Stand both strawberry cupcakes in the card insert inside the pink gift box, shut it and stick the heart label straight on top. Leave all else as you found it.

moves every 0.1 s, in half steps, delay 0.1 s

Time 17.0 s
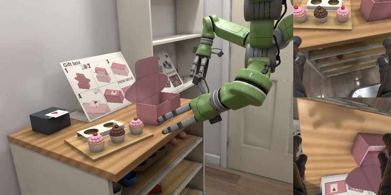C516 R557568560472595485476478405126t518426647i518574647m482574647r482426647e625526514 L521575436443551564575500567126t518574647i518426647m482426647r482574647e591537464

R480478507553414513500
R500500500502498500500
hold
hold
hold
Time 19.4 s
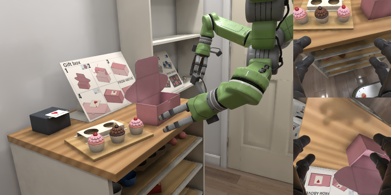C516 R556567561471595490495488401100t518441647i518557647m482557647r482443647e625526513 L520575435444552564576504564100t518559647i518443647m482443647r482557647e593538462

Rt500506500i500489500m500489500r500511500 Lt500494500i500511500m500511500r500489500
Rt500507500i500489500m500489500r500511500 Lt500493500i500511500m500511500r500489500
Rt500508500i500489500m500489500r500511500 Lt500492500i500511500m500511500r500489500
Rt500509500i500490500m500490500r500510500 Lt500491500i500510500m500510500r500490500
Rt500509500i500495500m500495500r500505500 Lt500491500i500505500m500505500r500495500
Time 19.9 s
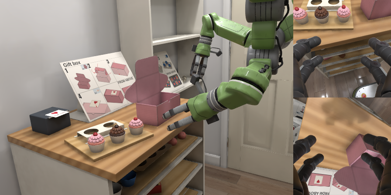C516 R556567561471595490495488401074t518451647i518541647m482541647r482459647e625526513 L520574435444552564576504564074t518549647i518459647m482459647r482541647e593538462

Rt500509500i500496500m500496500r500504500 Lt500491500i500504500m500504500r500496500
R500498500t500508500 Lt500491500
R485496517t500503500i500491499m500491499r500509499 Lt500497500i500508499m500508499r500492499
R464490538i500499500m500499500r500501500 Lt500499500i500501500m500501500r500499500
R462490538t500502500 Lt500498500
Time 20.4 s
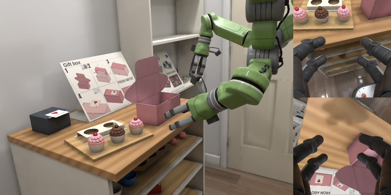C516 R554567563471595490495488401055t518462647i518533647m482533647r482467647e624526514 L520574435444552564576504564055t518538647i518466647m482466647r482534647e593538462

R475494525i500503500m500503500r500497500
R490498509
hold
hold
hold
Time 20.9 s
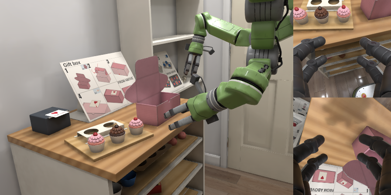C516 R549566568471595490495488401055t518464647i518535647m482535647r482465647e618525520 L519574436444552564576504564055t518535647i518465647m482465647r482535647e593538462

hold
R500500500
hold
Re496522504 Le500498500
L502498498
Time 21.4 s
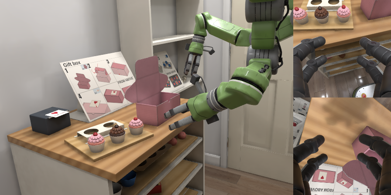C516 R549566568471595490495488401055t518464647i518535647m482535647r482465647e618525520 L519574436444552564576504564055t518535647i518465647m482465647r482535647e593538462

hold
hold
hold
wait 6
R500498498502494500500 L483498489486510507500
R500496496506488498500 L459496480469520514500
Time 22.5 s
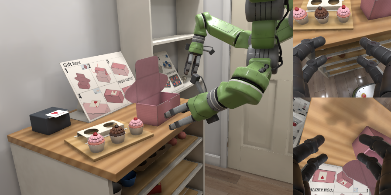C516 R549566568471595490495488401055t518464647i518535647m482535647r482465647e618527520 L520574435444552564576504564055t518535647i518465647m482465647r482535647e592537462

R498494494508484498500 L438492469455532522500
R496494492508482498500 L426490464445540525500
R496494492510478499500 L420488464439546527500
R496494492512474497500 L421488472436550529500
R496494492514470497500 L427488482439554527500
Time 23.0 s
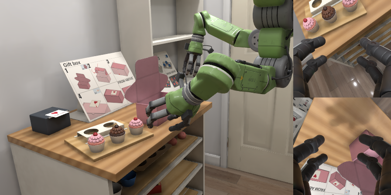C516 R548565567473596492509494401055t518464647i518535647m482535647r482465647e617526520 L504573429450567556587539531055t518535647i518465647m482465647r482535647e592545444

R496494492514468497500 L434488495441556523500
R496492492514466497500 L443486515443558521500
R496490494514466497500 L452486536443560519500
R496492492514466497500 L463486554447564517500
R496492492516466497500e496502496 L468484568449566517500e477504487
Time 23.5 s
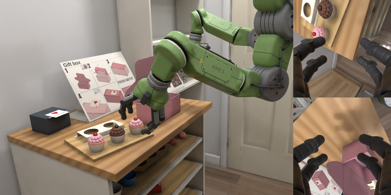C516 R547563565478598497537506407055t518464647i518535647m482535647r482465647e616524519 L487571430460583539574555461055t518535647i518465647m482465647r482535647e580549429

R496494492516466497500e498504498 L472484577453568516500e452506490
R496492492514468497500 L472484583457570516500
R498492492514468497500 L470486583461574516500
R496490492514470497500 L470486585463576516500
R498494494512474497500 L470486585467576516500
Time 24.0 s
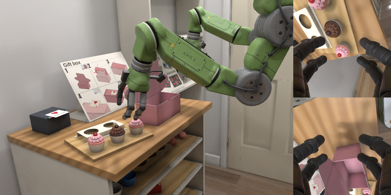C516 R545561564481598504563516424055t518464647i518535647m482535647r482465647e616524518 L479568449466591526524535409055t518535647i518465647m482465647r482535647e567550427

R498494494510476499500e498508498 L470484585469576518500e465494514
R500496494508480498500 L472486583473572519500
R500496496508484498500 L474486577477568517500
R500498496506488498500 L479490559481554513500
R500496498504490500500 L486492541488538509500
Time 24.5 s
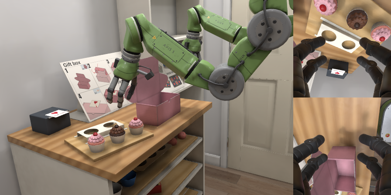C516 R545560563482598510577520440055t518464647i518535647m482535647r482465647e617524516 L472565471468592522458507409055t518535647i518465647m482465647r482535647e554547434

R502498498502494500500 L495494520494520506500
L500496506
R502498498
hold
hold
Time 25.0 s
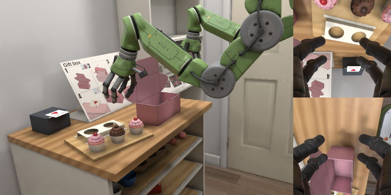C516 R544560562482598511580521444055t518464647i518535647m482535647r482465647e617524516 L469564476468592522442499418055t518535647i518465647m482465647r482535647e551546437

hold
L502498498
R504498498 L504498498
R504498498
hold
Le490508503
hold
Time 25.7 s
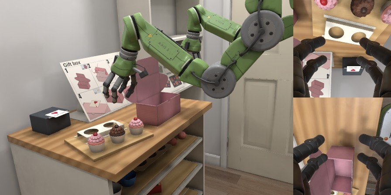C516 R544560562482598511580521444055t518464647i518535647m482535647r482465647e617524516 L470564476467592522443500418055t518535647i518465647m482465647r482535647e551546436

L494506502498502496500t500495500i500505500m500505500r500495500
L484520505494506492500t500493498i500509498m500509498r500491498
L469538512489510487500t500498500i500502500m500502500r500498500
L457552518485514483500t500496499i500505499m500505499r500495499
L449558519481516479500t500489498i500514497m500514497r500486497
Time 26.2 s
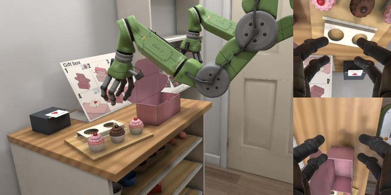C516 R545560562482598511580521444055t518464647i518535647m482535647r482465647e617524516 L466568478473594520440500420043t518530646i518471646m482471646r482529646e546545439

L445560521481516479500t500497500i500504500m500504500r500496500
L447560521481516479500t500502501i500497501m500497501r500503501
L453558520483516481500
L461548516485514485500
L471536513489510489500
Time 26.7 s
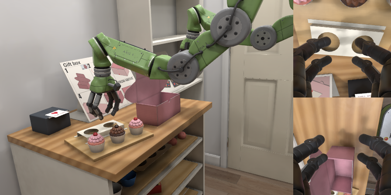C516 R544560562482598511580521444055t518464647i518535647m482535647r482465647e617524516 L453584483494600506429500430040t518528647i518472646m482472646r482528646e526536448

L482522509494506494500t500501500
L494508504498504498500
hold
hold
hold
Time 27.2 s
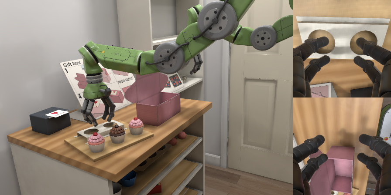C516 R544560562482598511580521444055t518464647i518535647m482535647r482465647e617524516 L449590485501600500425501434043t518530647i518470647m482470647r482530647e519529452

hold
L502510498t500497500i500503500m500503500r500497500
L502522498t500496499i500505499m500505499r500495499
L502526496498498500500t500488497i500516496m500516496r500484496
L502522498t500497499i500503499m500503499r500497499
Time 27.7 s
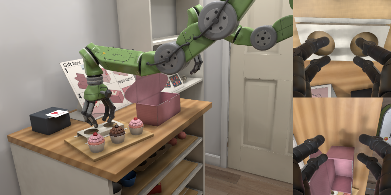C516 R544560562482598511580521444055t518464647i518535647m482535647r482465647e617524516 L449592484500600500425501434039t518528647i518472646m482472646r482528646e519530452

L504520498500500502500t500501501i500498501m500498501r500502501
L502516500
L502510498t500503501
hold
hold
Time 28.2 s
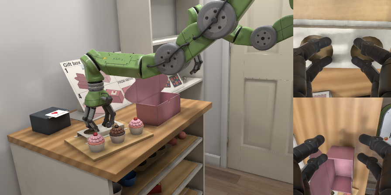C516 R544560562482598511580521444055t518464647i518535647m482535647r482465647e617524516 L449597484500600500425500434035t518526647i518475646m482475646r482525646e519530452

L504498500
Lt500497500i500503500m500503500r500497500
Lt500495500i500505500m500505500r500495500
hold
Lt500499500i500502500m500502500r500498500
Lt500496499i500506498m500506498r500494498
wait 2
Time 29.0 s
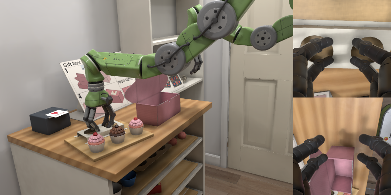C516 R544560562482598511580521444055t518464647i518535647m482535647r482465647e617524516 L449597484500600500425500434027t518522646i518479646m482478646r482522646e519530452

Li500505499
Lm500505499
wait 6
L504468498
L510438495500498500500
L529422479500492500500
L552424463500486498500
